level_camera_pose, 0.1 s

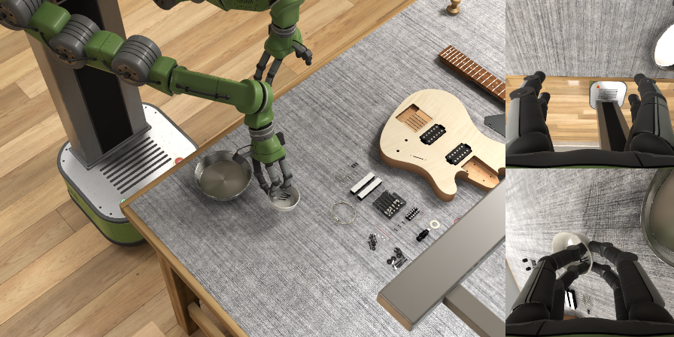R 27 1456 922, 20 87 -45, -55 48 68, 0, tips 17 -8 146, 18 6 146, -18 6 146, -18 -9 145. L 50 1330 1197, 0 100 0, -75 0 -66, 126, tips 18 74 147, 18 -74 147, -18 -74 147, -18 74 147. Camera 1523, -2 83 56, 100 2 0
R507864481520587455445548568000t500500500i500500500m500500500r500500500 L512833549500600500425500434126t500500500i500500500m500500500r500500500

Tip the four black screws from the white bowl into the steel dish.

R504860481516587453439546564000t501519490i500474485m500475485r500525486
